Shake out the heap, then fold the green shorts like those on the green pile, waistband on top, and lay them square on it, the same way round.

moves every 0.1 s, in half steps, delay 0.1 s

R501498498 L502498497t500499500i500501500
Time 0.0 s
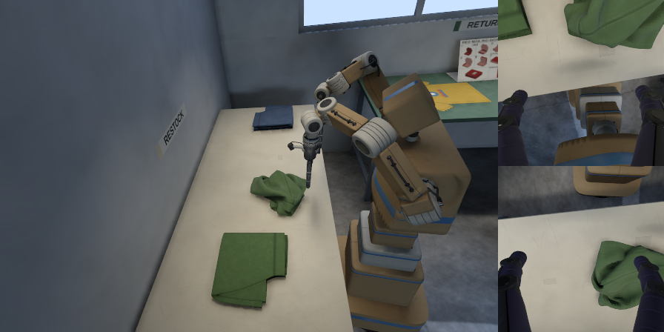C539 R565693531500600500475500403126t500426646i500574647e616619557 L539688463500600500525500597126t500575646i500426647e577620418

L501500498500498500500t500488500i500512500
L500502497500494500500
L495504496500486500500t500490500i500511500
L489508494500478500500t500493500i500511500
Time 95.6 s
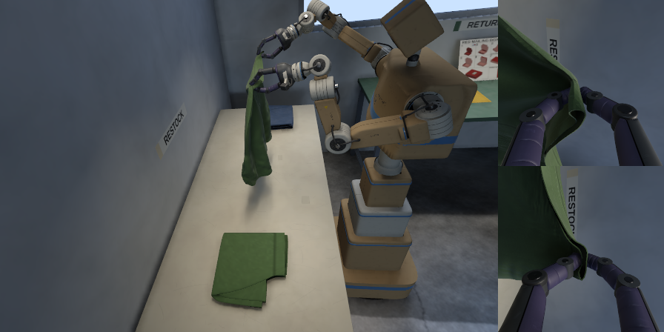C539 R501598569410540482458409506000t500494647i500509647e596590619 L492598489406524524473404489000t500504647i500488647e565647461

hold
hold
hold
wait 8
R451512505499502507500 L449510506500500503500
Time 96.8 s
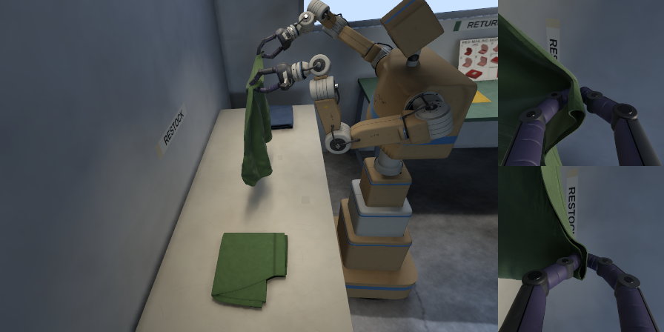C539 R501598569410540482458409506000t500494647i500509647e596590619 L492598489406524524473404489000t500504647i500488647e565647461

R396530513496502515500 L395526514501498506500
R361548515496504518500 L362544514501496506500
R357554517497504520500e444562451 L356554512503498505500
R374552515497504520500e450556438 L371552508502498507500
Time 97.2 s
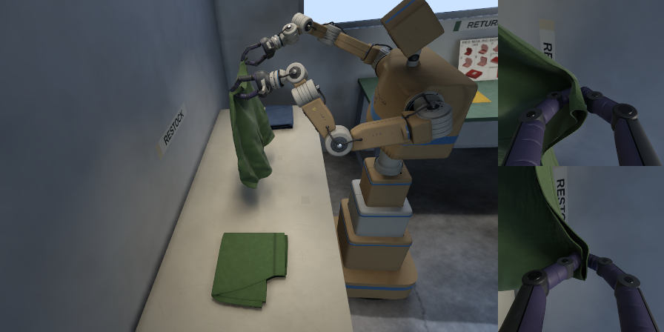C539 R478606572407532483466406509000t500494647i500509647e589598614 L469605492405522523475404489000t500504647i500488647e562642450

R395546511498502519500 L394546506501498508500
R433568508499502517500 L435568502502498507500
R478610503 L480612497502498504500
R511642499e498590532 L509644495
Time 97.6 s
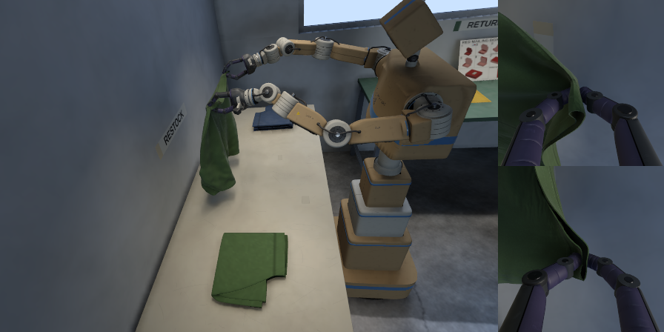C539 R458620574404522484476403510000t500494647i500509647e580610602 L449620494404518522479403487000t500504647i500488647e560634451

R527648498e506586535 L525648497
R544636496501498498500e513578535 L543636493498502499500
R560614491503494492500e522556540 L560614491497504495500
R571592490505492491500e524536541 L570590489495508491500e537572466
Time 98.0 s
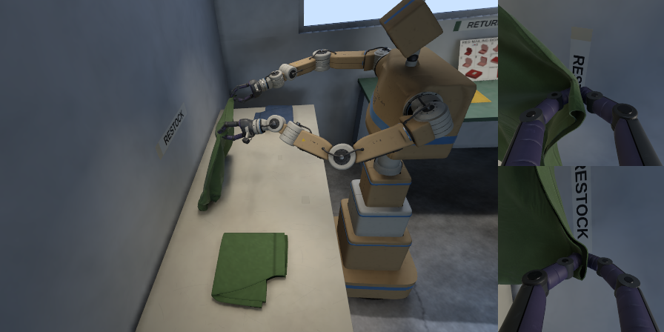C539 R464651574404523483475404509000t500494647i500509647e582627611 L455651493404519522478403488000t500504647i500488647e566656445

R576574491505490491500e525524543 L573574488494508488500
R572566493504490488500e526518538 L571566490494508488500
R567558492504492488500 L569560490494508488500
R570560492506492489500 L570560489494508488500
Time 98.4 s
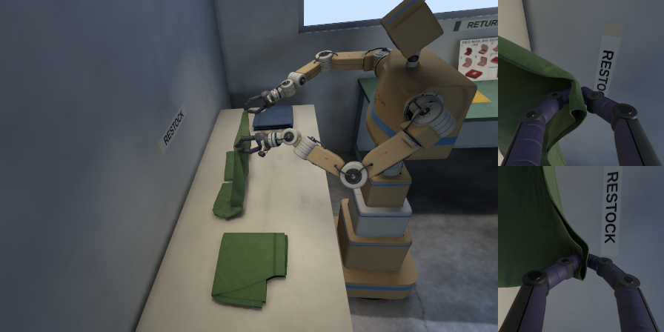C539 R479668572407531478467406504000t500494647i500509647e588633622 L470668491408528527469405493000t500504647i500488648e575671436

R573564491506490489500 L570562489493508489500
R571562490506490489500 L570560489493508489500
R570560492506490489500e518514516 L570560489494508488500
R570562492506490489500e519512518 L571562490494508488500
